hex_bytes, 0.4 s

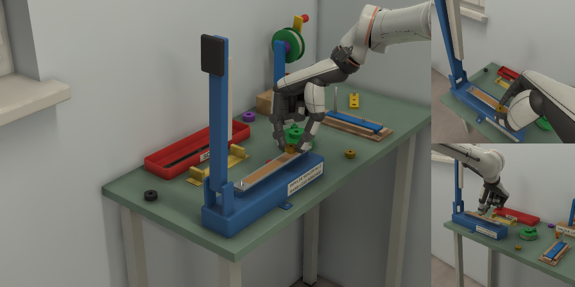R 134 708 1347, -17 94 -29, -85 1 53, 10, tips 21 43 176, 22 85 178, 10 64 90, -15 61 80, -31 60 73. Camera 831, -2 46 89, 100 4 0

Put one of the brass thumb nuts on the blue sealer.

BEF98096F8008007FFFFF800800800800800800800800800800800800800800800
